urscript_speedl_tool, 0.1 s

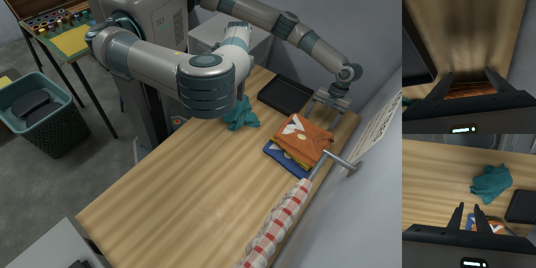R 136 619 593, 11 99 -10, 70 0 71, 32. L 519 794 601, -17 95 -25, 75 -4 -66, 99. Base. Camera 1608, 0 82 57, 100 0 0

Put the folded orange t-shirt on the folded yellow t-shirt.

speedl(in_tool([0.000, 0.000, 0.000, 0.00, 0.00, 0.00]), a=5) # right
rq_move(191) # right
speedl(in_tool([-0.050, 0.001, 0.017, 0.02, -0.01, 0.04]), a=5) # left
rq_move(57) # left
set_base([0.000, 0.000, 0.00])
